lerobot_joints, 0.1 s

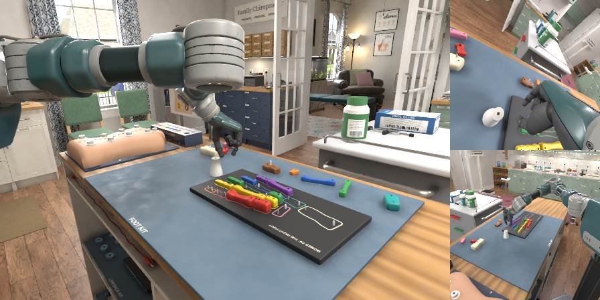R joints 80 106 -95 124 46 -76 94, 341 -515 97, 0 0 -100, 40 -92 0, 12, tips 15 28 124, 15 66 126, 6 43 74, -10 40 66, -21 39 60. Torso joints 719. Base. Camera -478 -523 362, 95 2 -30, 1 -100 -4
{"j1.pos": 79.6, "j2.pos": 106.5, "j3.pos": -94.6, "j4.pos": 123.7, "j5.pos": 46.1, "j6.pos": -75.8, "j7.pos": 93.7, "grip.pos": 13, "thumb_x.pos": 15.3, "thumb_y.pos": 27.6, "thumb_z.pos": 124.0, "index_x.pos": 15.2, "index_y.pos": 66.4, "index_z.pos": 125.6, "middle_x.pos": 6.4, "middle_y.pos": 43.3, "middle_z.pos": 73.8, "ring_x.pos": -9.7, "ring_y.pos": 40.3, "ring_z.pos": 66.0, "little_x.pos": -21.5, "little_y.pos": 38.8, "little_z.pos": 59.7, "t1.pos": 719.0, "forward.pos": 0.0, "left.pos": 0.0, "turn_left.pos": 0.0}

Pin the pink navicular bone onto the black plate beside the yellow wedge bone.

{"j1.pos": 80.1, "j2.pos": 96.3, "j3.pos": -93.3, "j4.pos": 116.8, "j5.pos": 46.8, "j6.pos": -80.2, "j7.pos": 104.5, "grip.pos": 13, "thumb_x.pos": 15.2, "thumb_y.pos": 27.6, "thumb_z.pos": 124.0, "index_x.pos": 14.7, "index_y.pos": 65.4, "index_z.pos": 125.5, "middle_x.pos": 6.5, "middle_y.pos": 43.8, "middle_z.pos": 73.6, "ring_x.pos": -9.7, "ring_y.pos": 40.3, "ring_z.pos": 66.1, "little_x.pos": -21.3, "little_y.pos": 38.8, "little_z.pos": 59.9, "t1.pos": 719.2, "forward.pos": 0.0, "left.pos": 0.0, "turn_left.pos": 0.0}
